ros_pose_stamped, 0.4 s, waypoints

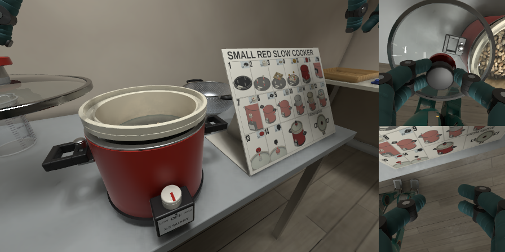R 437 -380 310, -1 -5 -100, 7 -100 5, 40, tips 0 -29 146, 12 28 147, -12 28 146. L 409 163 287, -1 1 -100, 34 -94 -1, 25, tips 0 21 145, 12 -20 146, -12 -23 146. Base. Head -12 29. Camera 197 -18 273, 86 -18 -48, -20 -98 0
right_pose: {position: {x: 0.4369, y: -0.3798, z: 0.3097}, orientation: {x: 0.999, y: 0.036, z: -0.006, w: 0.023}}
right_gripper: {position: 0.0400}
right_thumb: {thumb_x: 0.0000, thumb_y: -0.0290, thumb_z: 0.1456}
right_index: {index_x: 0.0115, index_y: 0.0278, index_z: 0.1467}
right_middle: {middle_x: -0.0115, middle_y: 0.0282, middle_z: 0.1464}
left_pose: {position: {x: 0.4087, y: 0.1626, z: 0.2872}, orientation: {x: -0.985, y: -0.174, z: 0.003, w: 0.006}}
left_gripper: {position: 0.0252}
left_thumb: {thumb_x: 0.0000, thumb_y: 0.0210, thumb_z: 0.1447}
left_index: {index_x: 0.0115, index_y: -0.0198, index_z: 0.1460}
left_middle: {middle_x: -0.0115, middle_y: -0.0228, middle_z: 0.1464}
base: {forward: 0.0000, left: 0.0000, turn_left: 0.000}
head: {pan: -0.202, tilt: 0.505}

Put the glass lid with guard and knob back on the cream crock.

right_pose: {position: {x: 0.4368, y: -0.3798, z: 0.3105}, orientation: {x: 0.999, y: 0.036, z: -0.005, w: 0.023}}
right_gripper: {position: 0.0401}
right_thumb: {thumb_x: 0.0000, thumb_y: -0.0288, thumb_z: 0.1457}
right_index: {index_x: 0.0115, index_y: 0.0276, index_z: 0.1469}
right_middle: {middle_x: -0.0115, middle_y: 0.0279, middle_z: 0.1467}
left_pose: {position: {x: 0.4443, y: 0.0353, z: 0.2907}, orientation: {x: -0.991, y: -0.136, z: -0.002, w: 0.007}}
left_gripper: {position: 0.0104}
left_thumb: {thumb_x: 0.0000, thumb_y: 0.0010, thumb_z: 0.1367}
left_index: {index_x: 0.0115, index_y: -0.0048, index_z: 0.1409}
left_middle: {middle_x: -0.0115, middle_y: -0.0048, middle_z: 0.1404}
head: {pan: -0.201, tilt: 0.505}
